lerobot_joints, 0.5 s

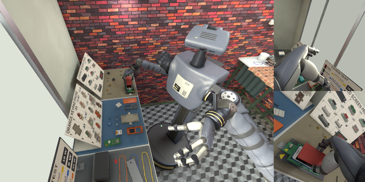R joints -42 11 63 125 52 -69 -15, 189 -546 935, 1 -3 -100, 91 -42 2, 51, tips 14 10 124, 24 75 125, 6 76 125, -10 42 57, -22 42 51. L joints 73 68 -33 144 -142 88 -60, 484 245 1409, 80 -46 -38, -58 -73 -35, 96, tips 15 12 123, 21 -106 124, 4 -106 125, -13 -107 122, -28 -104 102. Torso joints 799. Base. Camera 678 314 1805, -40 -57 -72, -83 56 1
{"right_j1.pos": -42.3, "right_j2.pos": 11.5, "right_j3.pos": 63.5, "right_j4.pos": 124.8, "right_j5.pos": 52.1, "right_j6.pos": -68.8, "right_j7.pos": -15.0, "right_grip.pos": 53, "right_thumb_x.pos": 14.4, "right_thumb_y.pos": 9.5, "right_thumb_z.pos": 124.1, "right_index_x.pos": 24.0, "right_index_y.pos": 74.9, "right_index_z.pos": 125.4, "right_middle_x.pos": 6.2, "right_middle_y.pos": 75.7, "right_middle_z.pos": 125.2, "right_ring_x.pos": -9.9, "right_ring_y.pos": 42.3, "right_ring_z.pos": 56.8, "right_little_x.pos": -22.0, "right_little_y.pos": 41.6, "right_little_z.pos": 51.2, "left_j1.pos": 73.0, "left_j2.pos": 67.8, "left_j3.pos": -33.1, "left_j4.pos": 143.5, "left_j5.pos": -141.6, "left_j6.pos": 88.2, "left_j7.pos": -59.7, "left_grip.pos": 100, "left_thumb_x.pos": 15.0, "left_thumb_y.pos": 12.0, "left_thumb_z.pos": 123.1, "left_index_x.pos": 21.1, "left_index_y.pos": -105.6, "left_index_z.pos": 124.2, "left_middle_x.pos": 4.0, "left_middle_y.pos": -106.2, "left_middle_z.pos": 125.3, "left_ring_x.pos": -12.6, "left_ring_y.pos": -106.9, "left_ring_z.pos": 121.5, "left_little_x.pos": -28.1, "left_little_y.pos": -104.4, "left_little_z.pos": 102.2, "t1.pos": 799.3, "forward.pos": 0.0, "left.pos": 0.0, "turn_left.pos": 0.0}

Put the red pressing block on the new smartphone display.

{"right_j1.pos": -41.8, "right_j2.pos": 10.0, "right_j3.pos": 61.0, "right_j4.pos": 122.5, "right_j5.pos": 51.6, "right_j6.pos": -66.6, "right_j7.pos": -17.0, "right_grip.pos": 38, "right_thumb_x.pos": 15.7, "right_thumb_y.pos": 18.9, "right_thumb_z.pos": 124.1, "right_index_x.pos": 23.6, "right_index_y.pos": 70.1, "right_index_z.pos": 124.7, "right_middle_x.pos": 5.7, "right_middle_y.pos": 71.8, "right_middle_z.pos": 124.3, "right_ring_x.pos": -10.0, "right_ring_y.pos": 42.0, "right_ring_z.pos": 57.0, "right_little_x.pos": -21.5, "right_little_y.pos": 41.2, "right_little_z.pos": 51.4, "left_j1.pos": 73.0, "left_j2.pos": 67.8, "left_j3.pos": -33.1, "left_j4.pos": 143.5, "left_j5.pos": -141.6, "left_j6.pos": 88.2, "left_j7.pos": -59.7, "left_grip.pos": 100, "left_thumb_x.pos": 15.0, "left_thumb_y.pos": 12.0, "left_thumb_z.pos": 123.1, "left_index_x.pos": 21.1, "left_index_y.pos": -105.6, "left_index_z.pos": 124.2, "left_middle_x.pos": 4.0, "left_middle_y.pos": -106.2, "left_middle_z.pos": 125.3, "left_ring_x.pos": -12.6, "left_ring_y.pos": -106.9, "left_ring_z.pos": 121.5, "left_little_x.pos": -28.1, "left_little_y.pos": -104.4, "left_little_z.pos": 102.2, "t1.pos": 799.3, "forward.pos": 0.0, "left.pos": 0.0, "turn_left.pos": 0.0}
